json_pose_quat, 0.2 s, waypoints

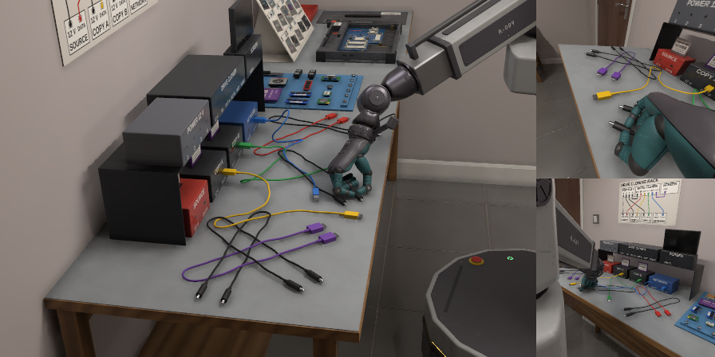R 388 503 -5, -34 23 -91, 65 76 -5, 0, tips 18 37 103, 20 57 102, 6 34 82, -9 31 75, -17 31 65. Base. Camera -35 1851 777, 38 -80 -46, -91 -41 -4
{"arm": {"position": [0.388, 0.503, -0.005], "rotation": [0.205, -0.345, -0.914, -0.051], "gripper": 0.000, "thumb": [0.018, 0.037, 0.103], "index": [0.020, 0.057, 0.102], "middle": [0.006, 0.034, 0.082], "ring": [-0.009, 0.031, 0.075], "little": [-0.017, 0.031, 0.065]}, "base": [0.000, 0.000, 0.000]}

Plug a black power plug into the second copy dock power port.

{"arm": {"position": [0.387, 0.503, -0.009], "thumb": [0.020, 0.056, 0.091], "index": [0.022, 0.042, 0.092], "middle": [0.006, 0.033, 0.078], "ring": [-0.009, 0.030, 0.071], "little": [-0.016, 0.030, 0.061]}}
